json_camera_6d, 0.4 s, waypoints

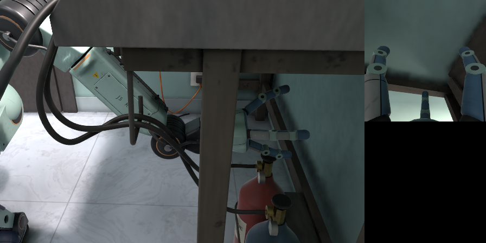R 222 9 714, 99 -9 -5, -10 -75 -65, 142, tips 0 -85 146, 71 41 147, -71 41 147. Camera 884, 0 -85 -52
{"arm": {"position": [0.222, 0.009, 0.714], "rotation": [-0.018, -0.650, 0.759, -0.101, -0.754, -0.648], "gripper": 0.142, "thumb": [0.000, -0.085, 0.146], "index": [0.071, 0.041, 0.147], "middle": [-0.071, 0.041, 0.147]}}

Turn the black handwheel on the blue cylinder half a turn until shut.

{"arm": {"position": [0.212, 0.044, 0.676], "rotation": [0.323, -0.621, 0.714, -0.134, -0.777, -0.615], "gripper": 0.142, "thumb": [0.000, -0.083, 0.147], "index": [0.071, 0.041, 0.147], "middle": [-0.071, 0.041, 0.147]}}
